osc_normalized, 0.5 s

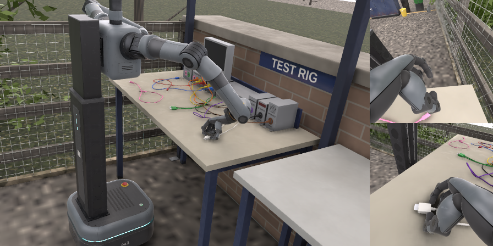R 308 -487 840, -45 -8 -89, -7 100 -5, 10, tips 18 27 108, 25 61 109, 6 44 75, -13 40 66. L 280 440 989, 5 47 -88, 97 19 16, 18, tips 17 -22 108, 26 -70 109, 6 -44 75, -13 -40 67. Base. Camera -629 -1621 1568, 52 75 -41, 83 -55 7

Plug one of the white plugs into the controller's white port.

[-0.003, -0.002, 0.013, 0.000, 0.000, 0.000, 1.00, 0.015, 0.104, -0.046, -0.006, -0.093, -0.058, 0.000, 0.000, -0.020, 0.000, 0.001, -0.022, 0.000, 0.000, 0.000, 0.000, 0.000, 0.000, 0.62, 0.000, 0.000, 0.000, 0.000, 0.000, 0.000, 0.000, 0.000, 0.000, 0.000, 0.000, 0.000, 0.000, 0.000, 0.000]
